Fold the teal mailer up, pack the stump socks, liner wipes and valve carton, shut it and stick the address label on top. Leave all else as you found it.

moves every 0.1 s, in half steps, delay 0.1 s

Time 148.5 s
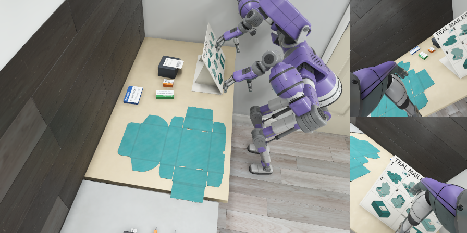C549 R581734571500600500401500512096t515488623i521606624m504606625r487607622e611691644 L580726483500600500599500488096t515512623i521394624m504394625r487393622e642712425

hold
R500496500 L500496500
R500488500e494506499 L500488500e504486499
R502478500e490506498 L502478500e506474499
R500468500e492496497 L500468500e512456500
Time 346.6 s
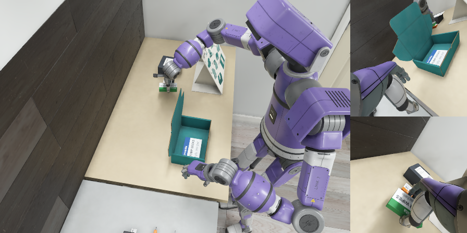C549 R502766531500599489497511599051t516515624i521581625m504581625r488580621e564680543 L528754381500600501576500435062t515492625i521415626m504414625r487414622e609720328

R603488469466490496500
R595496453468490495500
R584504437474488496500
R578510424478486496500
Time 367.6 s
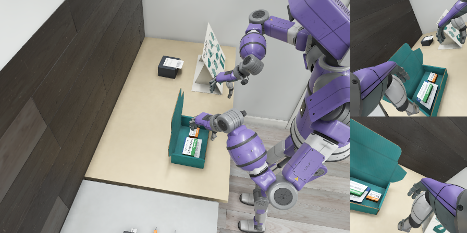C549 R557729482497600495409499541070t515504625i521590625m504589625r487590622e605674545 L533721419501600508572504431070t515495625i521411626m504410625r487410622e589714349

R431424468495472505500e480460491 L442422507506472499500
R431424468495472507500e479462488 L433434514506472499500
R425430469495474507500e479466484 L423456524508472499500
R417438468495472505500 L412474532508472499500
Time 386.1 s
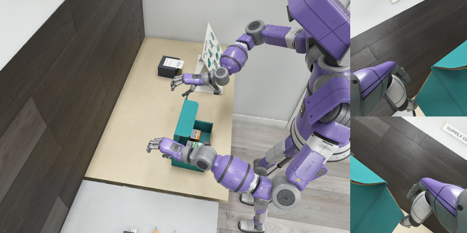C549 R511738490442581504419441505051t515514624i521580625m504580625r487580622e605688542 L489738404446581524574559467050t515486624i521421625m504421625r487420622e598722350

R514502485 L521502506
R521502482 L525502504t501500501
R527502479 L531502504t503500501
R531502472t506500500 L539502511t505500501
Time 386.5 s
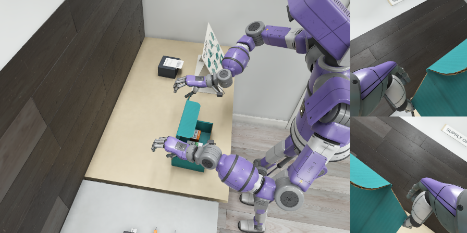C549 R515739487442581504419441505051t510514624i521580625m504580625r487580622e606689542 L495738404446581524574559467051t510487624i521421625m504421625r487420622e603724350

R530502464498500498500e495506493 L542504519502500498500t507499501
R525502459488496490500t509501501e493496495 L541504525506504487500t510499501
R517504458478492482500t509501501e494490499 L534506528509506474500t510498500
R507506462476494478500 L524508530512506467500t508498500
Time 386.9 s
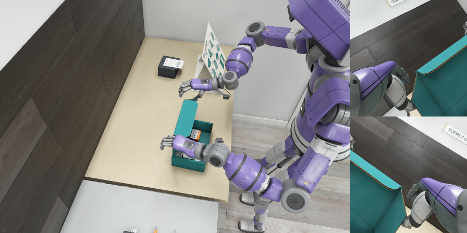C549 R521739479447585496415448507052t515513624i521580625m504580625r487580622e605689541 L504739409455585528578553467051t515487625i521421625m504421625r487420622e606725349

R502508465473496476500t505501500 L518508531514504467500
R496506468472498479500 L512508530514504467500
R495506470472498483500t502501500 L509506529515502471500t502499500
R505512481484500489500 L513512516511500482500
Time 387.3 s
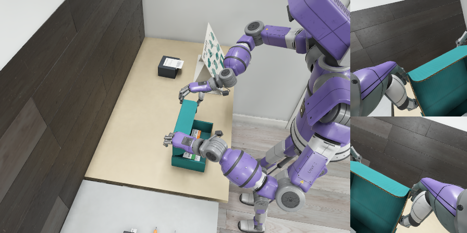C549 R521741471462589477408464513051t517514624i521580625m504580625r487580622e604688540 L507741415477589538588536469050t518486625i521421625m504421625r487420622e601723350

R517518491t501501500 L518520501t501500500
R529528493498500500500 L529528493
R535538492e514522501 L535536492t500501500
R535540492500500500500t500499500 L533540492t500501500
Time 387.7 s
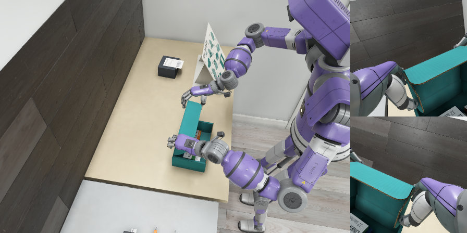C549 R527747469463589474407466514050t517515624i521580625m504580625r487580622e606692540 L513747415480589540589534470049t517485624i521421625m504421625r487420622e607725348

R531540490 L531542492t499501500
R527546493t500499500 L527544493
R523548494t500499500i500498500 L523546494
R517546495t500499500i500497500 L518548497t500501500
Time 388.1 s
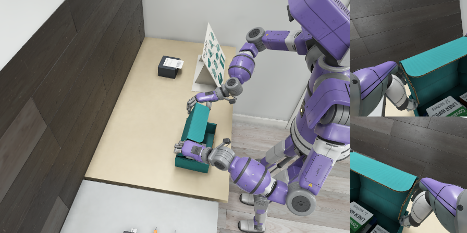C549 R533756468463589474407466514052t516514624i521582625m504580625r487580622e609698539 L519756413479589540589534470051t515486624i521419625m504421625r487420622e614726347

R513542496e504520491 L512546498
R508526499t499500500i500496500 L506526499i501503500
R502510500t499501500 Li501503500
hold
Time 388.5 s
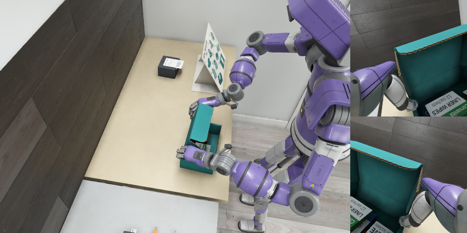C549 R535762467463589474407466514052t516514624i521581626m504580625r487580622e610700538 L521762413479589540589534470052t515487624i521419625m504421625r487420622e616727347

Ri500496499 L500502502t500499500i500504500
R498500500 L500498502
R498478498502502502500t498500500 L498476500500502502500
R499452496503504506500 L493450497501504506500i500504500
R503428495502502512500 L499426496502502512500
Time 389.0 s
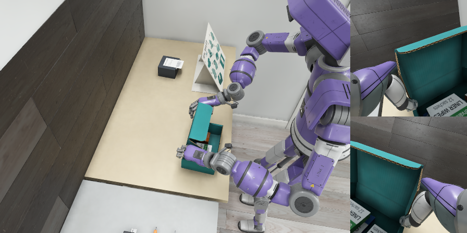C549 R535757467462589475408465515050t514513624i521577625m504580625r487580622e609699539 L520757413478589541588536469050t515487624i521422625m504421625r487420622e615726345

R509420496503500516500e503478516 L508420497505500515500
R514426497504500520500i500500501e504482513 L514428497506500519500t500499500
R514440497504502522500i500501501e508492509 L513440496506500519500i500499500
R508464497i500502500 L509466496504500511500i500498500
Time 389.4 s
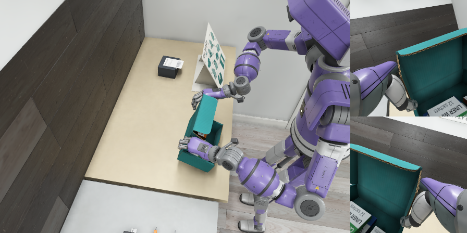C549 R537741466449583477414452515050t514513624i521578625m504580625r487580622e611696542 L522741412467583544582548470050t515487624i521423625m504421625r487420622e619724342

R502488498501500504500t501501500i500502500
Li500498500
Rt502501500
R500502500 L500500502
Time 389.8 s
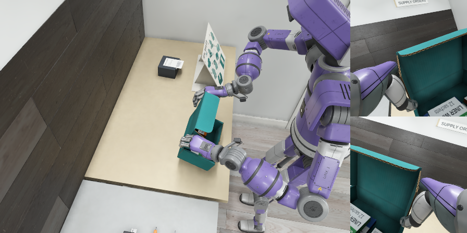C549 R537740466448582477415450515051t514513624i521580625m504580625r487580622e611696542 L522740412466582545582550471051t515487624i521420625m504421625r487420622e620724341

R494522501499500492500t502501501 L496520503499500492500t501498500
R488550502497500482500 L489550504495500483500
R484568503496500478500 L485568505492500479500
R488570502497500482500t502502500e487510484 L487570504493500483500
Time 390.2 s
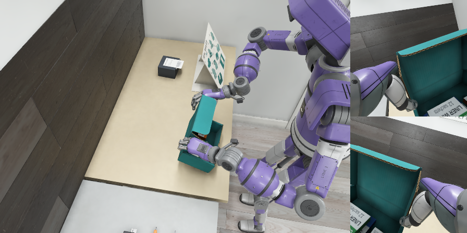C549 R535749467457587476410459515052t515513625i521580625m504580625r487580622e610698540 L521749412475587542586540469051t515486624i521420625m504421625r487420622e616725343

R494556501498500488500 L494556503496498489500
R498538500 L502540502497498494500
R502528502501498496500 L507530503498498498500
R503526504 L507528503498498498500i500501500
